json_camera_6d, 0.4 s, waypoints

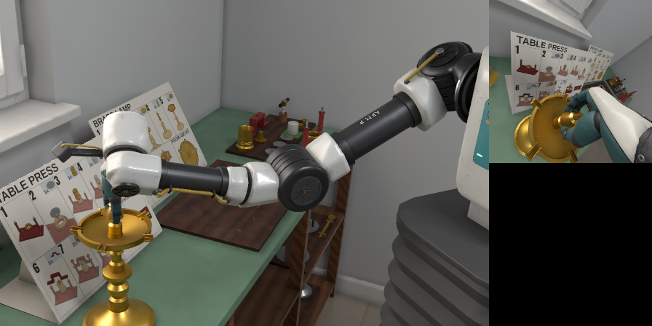R -249 93 1135, -5 91 41, -29 -41 87, 25, tips 14 27 124, 24 67 125, 7 67 125, -10 42 57, -22 41 52. Base. Camera 834, 5 -91 -41
{"arm": {"position": [-0.249, 0.093, 1.135], "rotation": [-0.957, 0.072, -0.281, -0.285, -0.411, 0.866], "gripper": 0.025, "thumb": [0.014, 0.027, 0.124], "index": [0.024, 0.067, 0.125], "middle": [0.007, 0.067, 0.125], "ring": [-0.010, 0.042, 0.057], "little": [-0.022, 0.041, 0.052]}, "base": [0.000, 0.000, 0.000]}

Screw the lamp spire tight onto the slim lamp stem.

{"arm": {"position": [-0.249, 0.093, 1.135], "rotation": [-0.997, -0.069, 0.029, 0.055, -0.411, 0.910], "gripper": 0.010, "thumb": [0.016, 0.037, 0.121], "index": [0.023, 0.062, 0.124], "middle": [0.006, 0.061, 0.123], "ring": [-0.010, 0.043, 0.056], "little": [-0.022, 0.042, 0.051]}, "base": [0.000, 0.000, 0.000]}
